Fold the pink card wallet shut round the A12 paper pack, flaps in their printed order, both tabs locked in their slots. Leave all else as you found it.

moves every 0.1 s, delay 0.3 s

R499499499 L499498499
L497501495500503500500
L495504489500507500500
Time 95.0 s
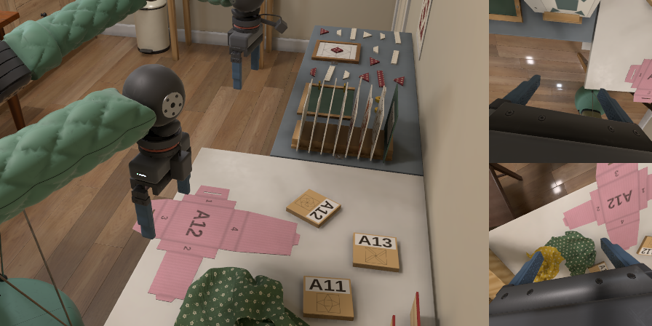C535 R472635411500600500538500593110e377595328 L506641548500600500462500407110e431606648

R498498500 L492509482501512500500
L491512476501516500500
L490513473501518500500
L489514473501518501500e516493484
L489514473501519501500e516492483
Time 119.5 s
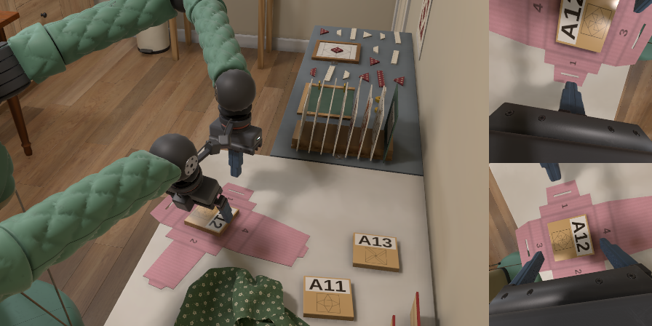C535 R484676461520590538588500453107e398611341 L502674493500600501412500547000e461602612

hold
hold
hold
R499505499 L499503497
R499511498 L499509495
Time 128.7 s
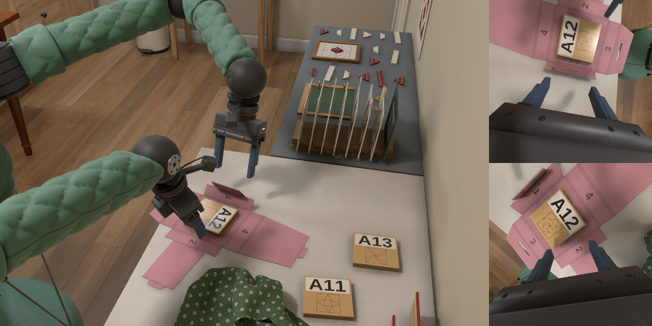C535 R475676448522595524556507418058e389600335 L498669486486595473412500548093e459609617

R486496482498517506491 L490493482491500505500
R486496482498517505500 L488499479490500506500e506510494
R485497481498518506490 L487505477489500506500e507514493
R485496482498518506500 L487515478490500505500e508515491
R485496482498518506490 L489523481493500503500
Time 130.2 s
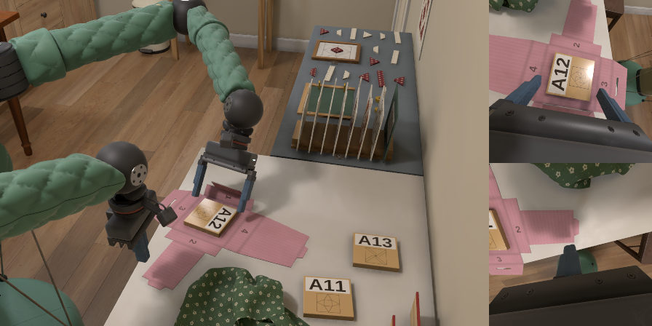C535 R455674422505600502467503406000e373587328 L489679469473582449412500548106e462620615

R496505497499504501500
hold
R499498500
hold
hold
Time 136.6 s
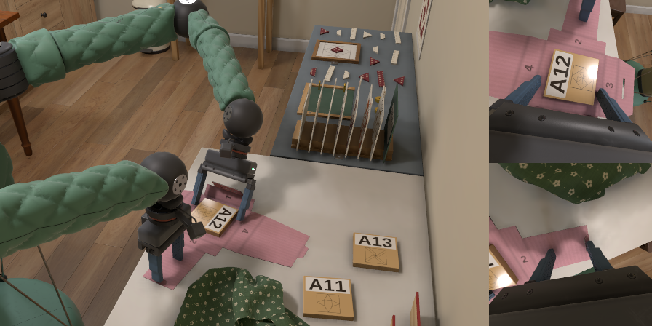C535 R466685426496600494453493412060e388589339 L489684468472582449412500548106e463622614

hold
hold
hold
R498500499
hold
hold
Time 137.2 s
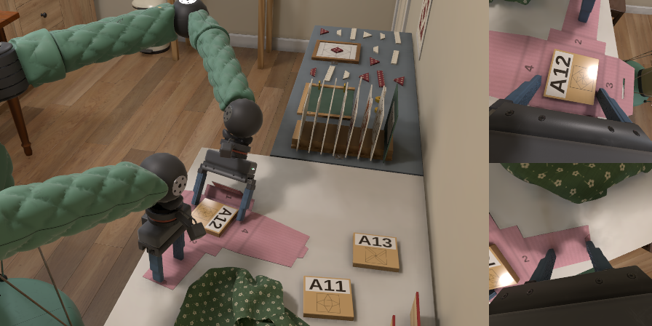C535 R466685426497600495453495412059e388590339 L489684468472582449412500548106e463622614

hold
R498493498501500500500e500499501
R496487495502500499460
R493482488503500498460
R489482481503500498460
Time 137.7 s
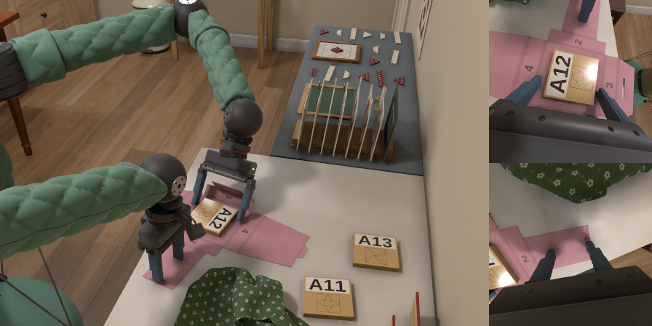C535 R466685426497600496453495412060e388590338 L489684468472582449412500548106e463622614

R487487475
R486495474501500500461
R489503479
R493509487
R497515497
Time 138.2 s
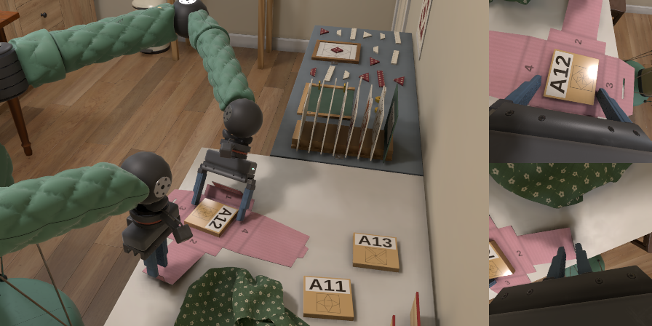C535 R461678417500600500453500412000e376588330 L489684468472582449412500548106e463622614

R500516503
R502512505
R502505505e510503506
R501494505
R501485504
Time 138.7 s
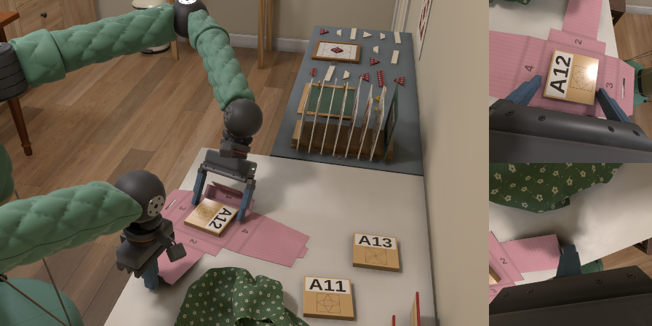C535 R460684414499600500453499412000e375592328 L489684468472582449412500548106e463622614

R502478504
R503475507
R506471512
R508470517
R513468525e517486520
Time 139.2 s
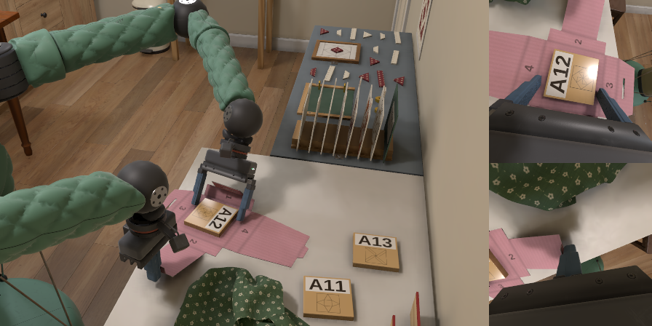C535 R461678417499600500453499412000e377588330 L489684468472582449412500548106e463622614

R516471532e523486526
R519478537
R519484537500500499540
R511490523500500499540
R503495508501500500540
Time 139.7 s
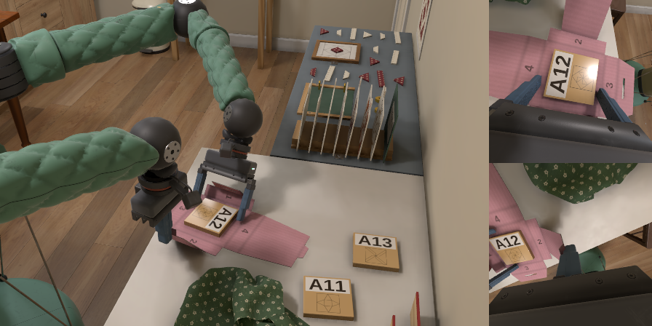C535 R467665429499600500453499412000e382582337 L489684468472582449412500548106e463622614

R499498499501500500540
R499499499500500500540
R499499500500500500540
R499498500500500500539
hold
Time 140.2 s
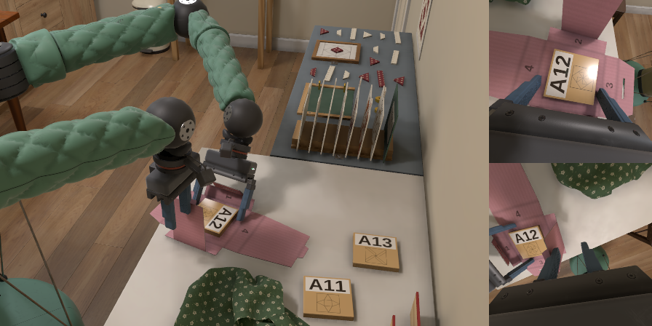C535 R472662437499600500453500412061e389580345 L489684468472582449412500548106e463622614

hold
hold
R499502500
R500514503
R501528504
R497536497
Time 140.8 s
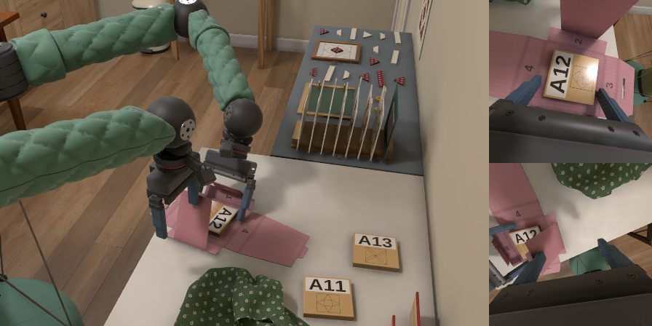C535 R472661437499600500453499412100e389580345 L489684468472582449412500548106e463622614

R492535487e502518492
R489531481
R490527481
R491522485
R493514488
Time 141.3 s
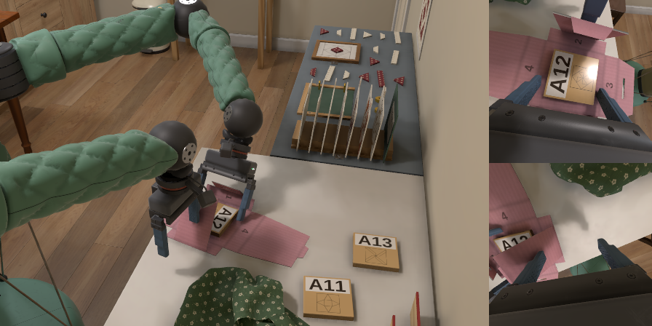C535 R471675435499600500453499412100e391586344 L489684468472581449412500548106e463622614

R496509493
R498506498499500500500
R499503501
R500501503
R500501503
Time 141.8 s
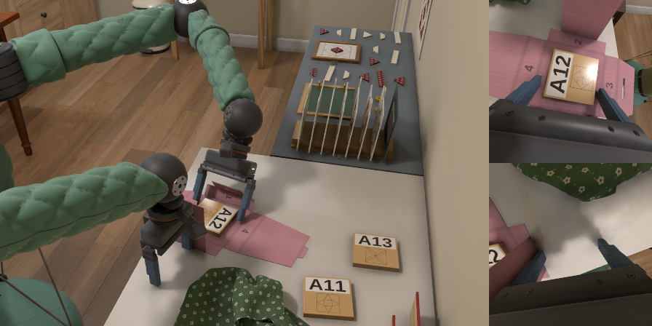C535 R468686428499600500453500412100e388591339 L489684468472582449412500548106e463622614

R501501504
hold
hold
hold
R500499501
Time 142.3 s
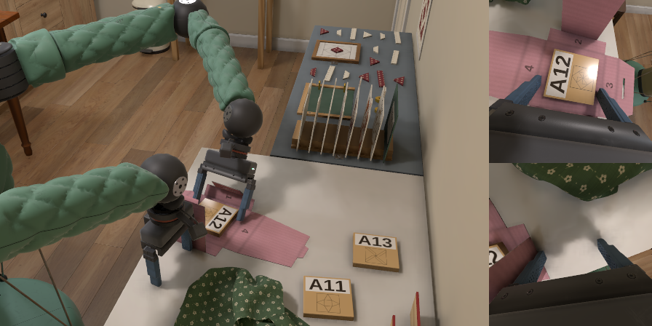C535 R468686429500600499452499412098e389591339 L489684468472582449412500548106e463622614

R500497502
R500495503
R500492503
R500491503
R501490504
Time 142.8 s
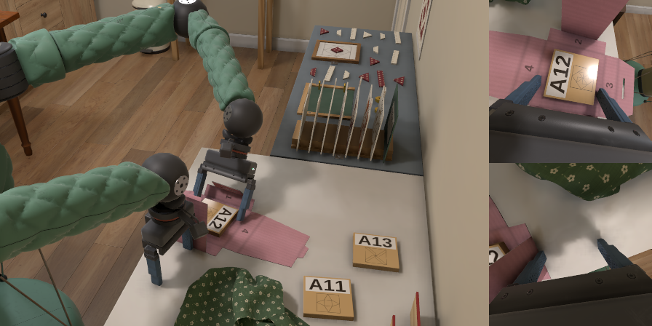C535 R468686430499600499453499412098e389591340 L489684468472582449412500548106e463622614

R501491505
R502491506
R503492508
R504494510
R504496511
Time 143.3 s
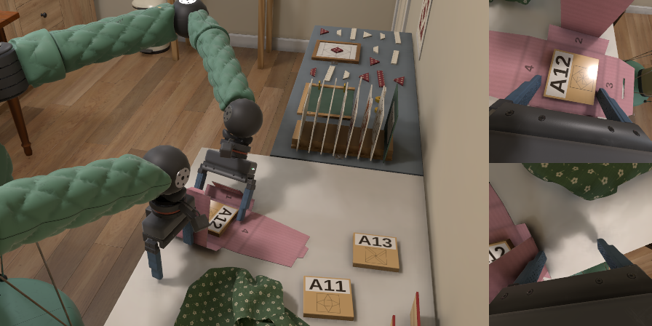C535 R469682431499600499452498412098e390589341 L489684468472582449412500548106e463622614

R504499510e511501511
R503498507
hold
R498497497504500498500
R496496494508500495492
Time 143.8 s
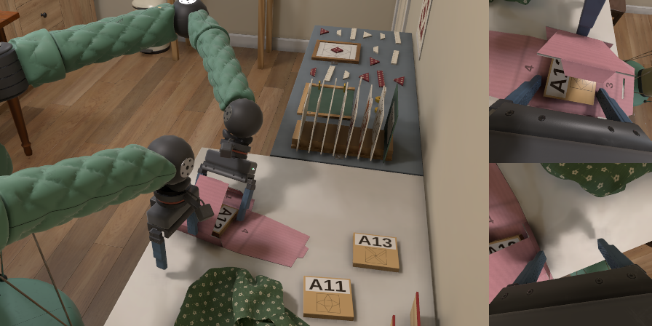C535 R471680435499600499453499412100e393587344 L489684468472581449412500548106e463622614

R497491495512500493500
R501486503514500493484
R506485513515500492500
R510488522516500492480
R514493528516500492500
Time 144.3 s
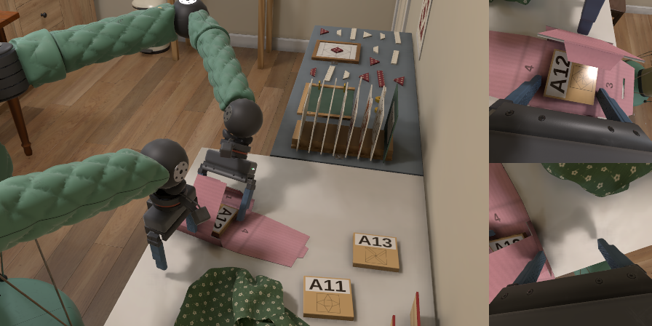C535 R470678434505600508453510412100e387590338 L489684468472582449412500548106e463622614

R515500529515500492500e509524499
R513507526514500492500
R510510521514500492500
R506508514510500495500
R504502508505500497500
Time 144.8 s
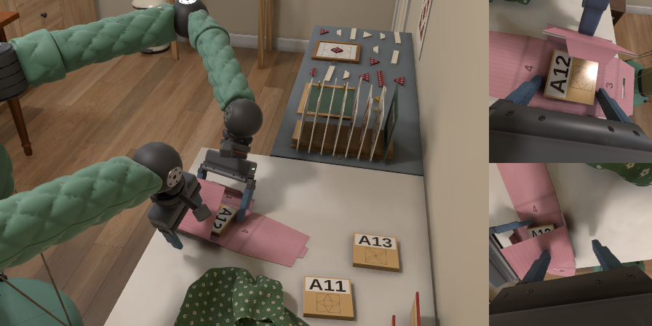C535 R477674447519591537457541420080e386601332 L489684468472582449412500548106e463622614

R502499505
hold
hold
hold
L500497502
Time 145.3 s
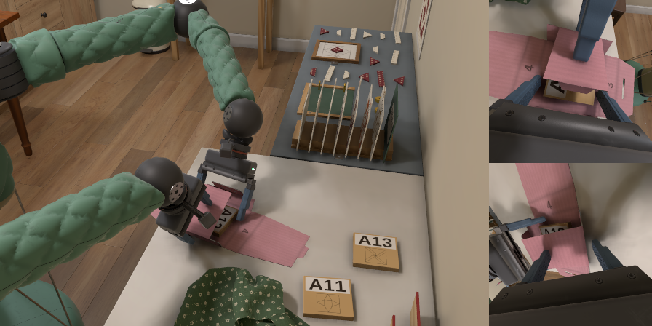C535 R480677452525585547460553425080e387607331 L489684468472582449412500548106e463622614

L502488506
L505475512502499499500e497490503
L508464519504499498500
L512462526507500496500
L514470529510500494494
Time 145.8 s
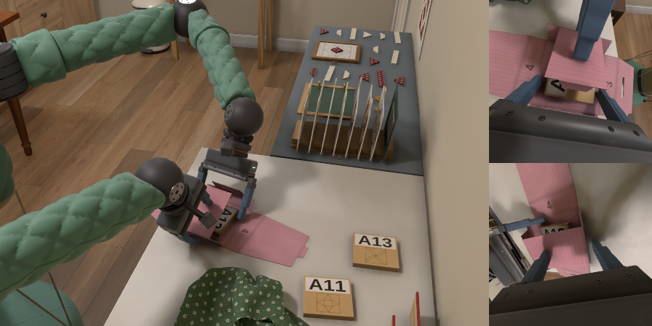C535 R481678452525585547460553425080e387607331 L489683469472582449412500548106e462622615

L514486528513500493500e499484497
L513501524515500492490e502485493
L510514519516500492500e506490488
L507523515515500492500e508495486
L502530508513501493500e510499484
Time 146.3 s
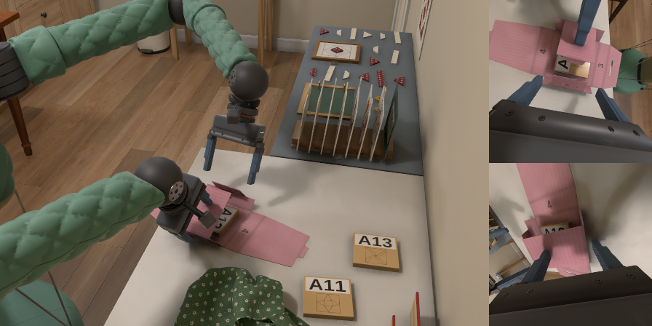C535 R480677453525585547460553425080e387607331 L497669483481591463412500547096e458612619

R499498500 L498531500509500495500e512502481
R500495503 L495520492505500497500
R502493506499500501500 L493506488
R502494507498500501500 L493495488
R501496506498500501500 L493491490
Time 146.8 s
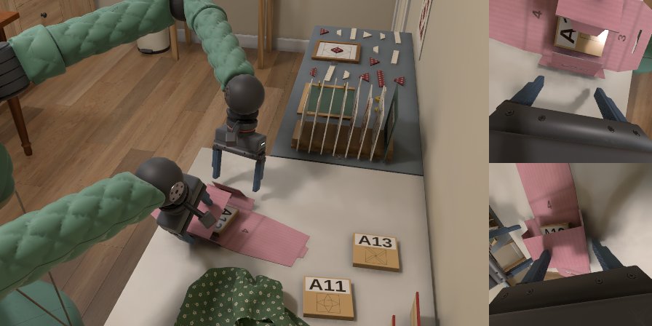C535 R480677452525585547460553425080e387607331 L499681488491598483412500547096e461610615

R501497503498500501500 L494492491
R501498502497500501500 L494494491
R501499503496500502500 L495496492
R500501503494500503500 L496497494
R500502503491500505500 L497498497
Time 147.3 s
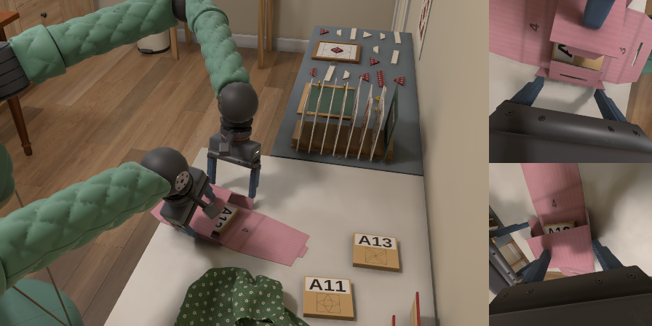C535 R482675455523586544459550424080e390604335 L497681483492598484412500547096e463609611

R500503502489500506500
R500503502488500506500 L498499499
R499503501489500505500
R499502500491500505500
R499501500493500504500
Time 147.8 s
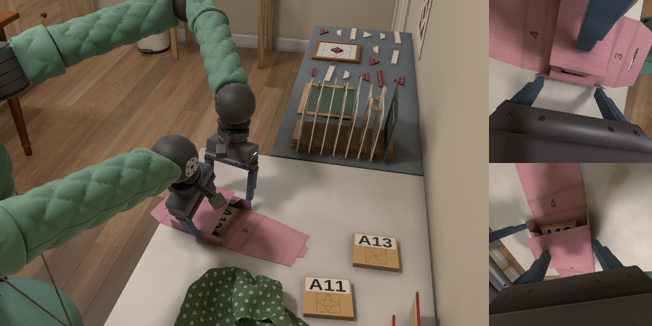C535 R483677457517593533456537418080e395599342 L495680480492598484412500547096e464608609

R499501501493500503500
R499501501493500503500 L498498498
R500501501494500503500
R500501501495500503500
R499500500496500502500
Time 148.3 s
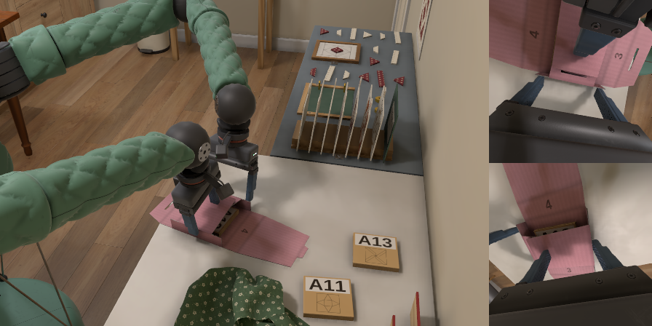C535 R483678457509598516453519413080e402592353 L495681480492598484412500547096e464608609

R499500500497500501500 L498499498
R499500500
hold
hold
R499499500 L500494506500498500497
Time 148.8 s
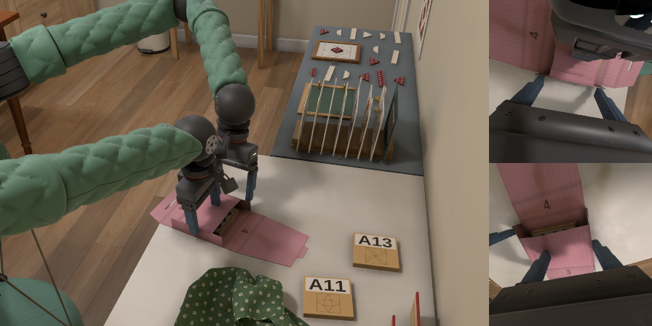C535 R483679458505599509453510412080e405590357 L495681480492598484412500547096e464608608

R499497499 L500490513501496500489e496498506
R498494499e502501503 L493488518502490501500e493496512
R498491498 L485489518502484501492e491496513
R497489497500500501500 L480490518503481501500
R498488497500500502505 L479490518503481501491
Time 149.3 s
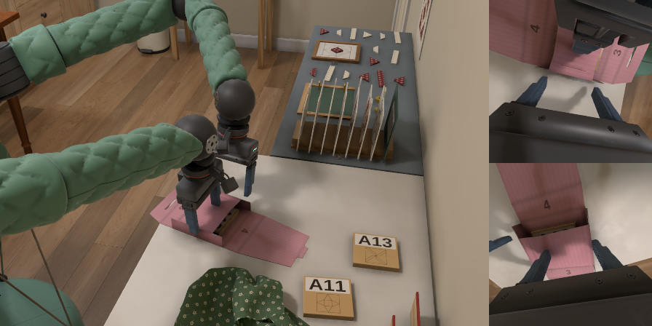C535 R483679458505599509453510412080e404590357 L494678484492599485409499541085e461607612

R500489499500500503500 L479490517504480501500
R501493502501499505509 L480491517504480501491
R502496504501499506500 L479492516504480501500e492496510
R503497504501500506504 L479493514503481501492e493497508
R503497504501500506500 L479493510503481501500e495496505
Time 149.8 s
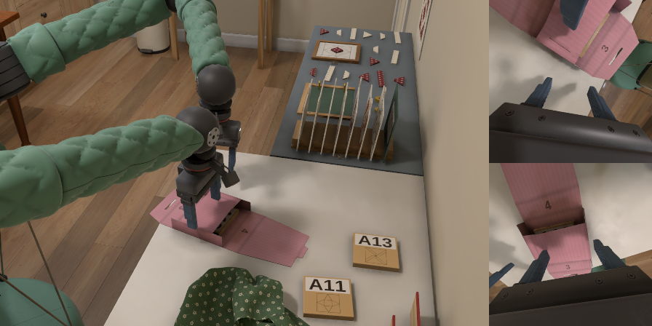C535 R483674457501600509453509412089e404588357 L486674493495599488401497511060e456605620

R503498504501500506505 L479494506503481502491e498496501
R503499504501500506500 L479495502504481502500
R503498505501500506504 L479497499504481501491
R503498505501499506500 L480498496503481501500
R503497505501499506503 L479499492503480501492
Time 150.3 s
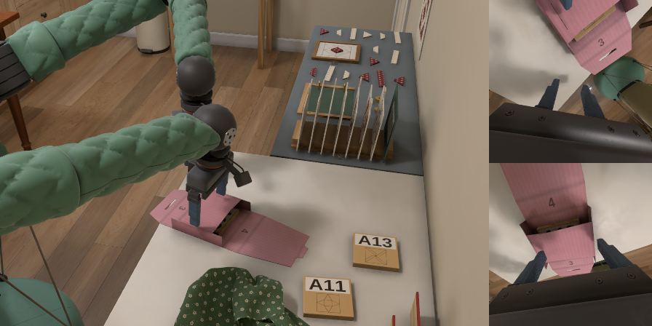C535 R485673459490599511452505412098e407591360 L475671498497600492403495476042e452603625

R503498504501500506500 L480500488503480501500e510491481
R503498503501500506503 L480501485504481501491e512488478
R502498503501500505500 L480501483503481501500e512489476
R501498504500500504500 L479502481503480501492
R501499503500500503500 L480502480503480501500
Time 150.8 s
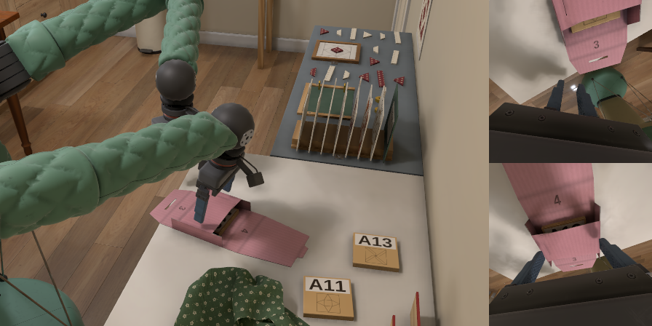C535 R487673462478597513453501412108e412595366 L464672494497600498419496441016e454597619

R501500502500500503500 L480503480503480501493
R501501501 L480506481503481501500
R499503501500500501500 L482510484503484501500
R499502501 L488513489502490501500e510500481
R499501500 L495514495
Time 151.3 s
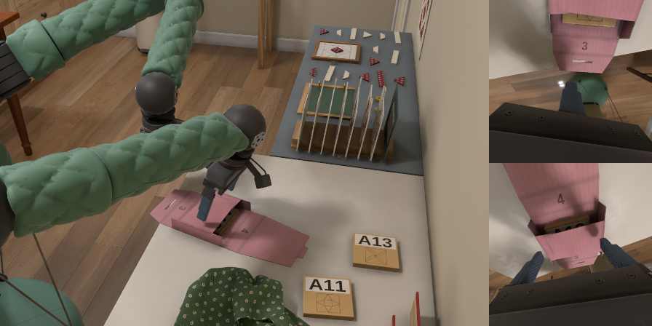C535 R489673463472595513453498412108e414597368 L456674486495600502442499419000e459592609

L498509499500499500500
hold
hold
hold
hold
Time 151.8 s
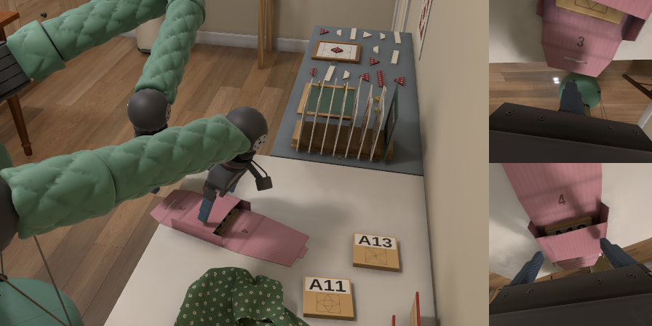C535 R489675464472595513453498412108e415598369 L452680482494600504453500412000e463592601

hold
R498501500 L500505499
R497503499 L500510498
R498505499500501500500 L500512498500501500500
R499505499 L500510498
R499505500 L500507499
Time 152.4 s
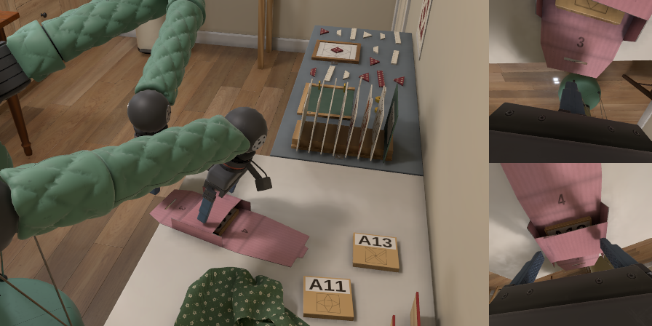C535 R489675464472595513453498412108e415598369 L452681482494600504453500412000e463592601

R498503500 L500504499
R498503499 L500502499
R498504499 L500501499
R498505499 L502500499
L503499498
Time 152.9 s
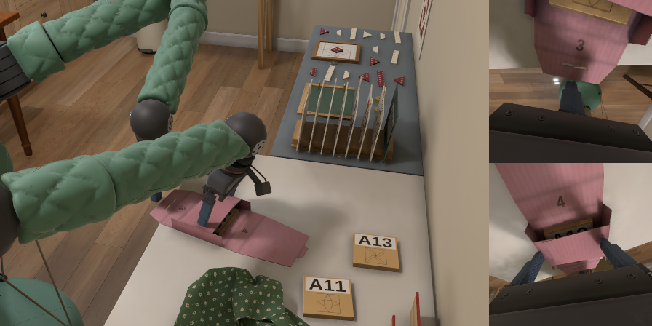C535 R489677464472595513452498412107e415600369 L453686481494600504452500412000e465595599

L503498497
L502498498
hold
hold
L501496498
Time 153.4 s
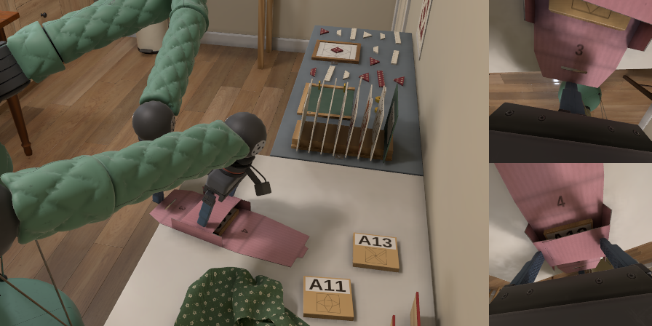C535 R489677464472595513452498412107e415600369 L454686481494600504452500412000e465595599

L502494498e501499498
L503492498499500498500e499496499
L503490498498500497500
L503489497498500496500
L505488496498500496500
L506489495498500496500
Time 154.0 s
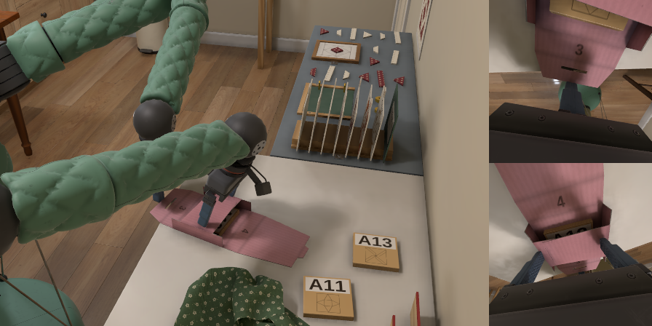C535 R489677463472595513452498412107e415600369 L454685481494600504452500412000e465594599

L508489494498500496500
L510491494
L511492493499500498500
L512494492498500497500
L513496492497500494500
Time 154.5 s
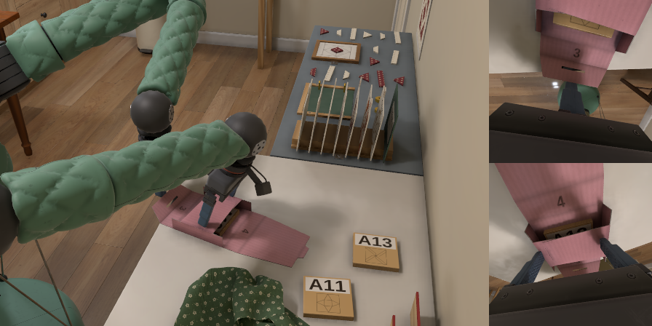C535 R489677463472595513452498412107e415600369 L457680479499600501452500412000e464592600

L512499492496500493500e502501497
L512501493496500493500e502501497
L511503493497500494500
L510505494498500495500
L508507494497500495500
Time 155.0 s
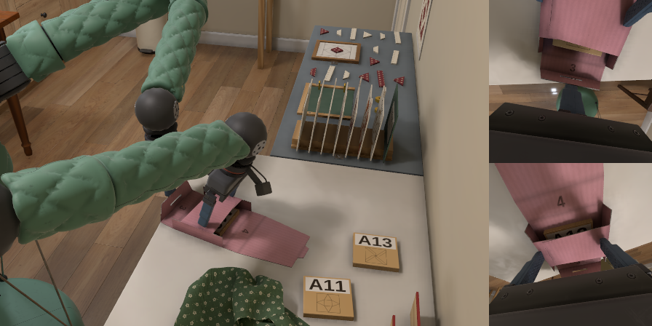C535 R489677463472595513452498412107e415600369 L463678476506600497452500412000e464591599

L506508495497500496500
hold
hold
L499499499500500499500
hold
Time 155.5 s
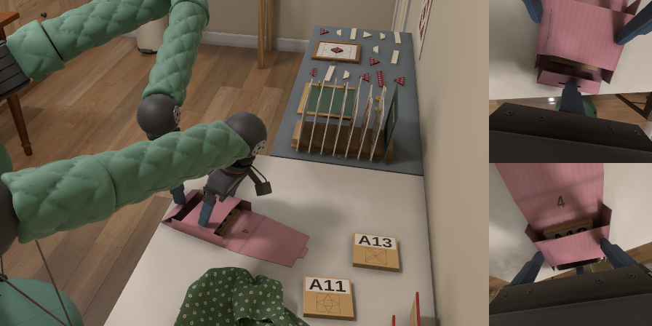C535 R489677463472595513452498412107e415599369 L468681473514599492452500412000e465592598

hold
hold
L497495501500500501500
L494492503501500502500
L488491506502500504500
